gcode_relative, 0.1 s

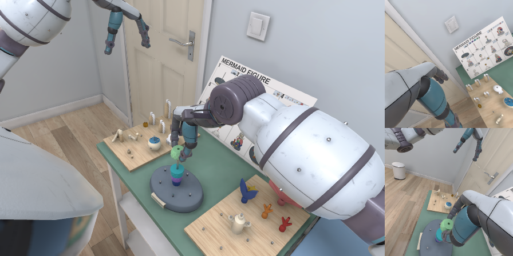R 561 192 173, -18 8 -98, 31 95 2, 20, tips 22 29 153, 23 83 155, 9 55 79. L 636 562 330, 0 0 -100, -100 0 0, 119, tips 21 14 152, 30 -130 154, 6 -130 154. Camera 239 -167 609, 57 56 -60, 74 -67 8

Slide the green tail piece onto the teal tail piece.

T1 G91 G1 X-0.1 Y0.6 Z-1.7 A0.0 B0.0 C0.0 S5.3
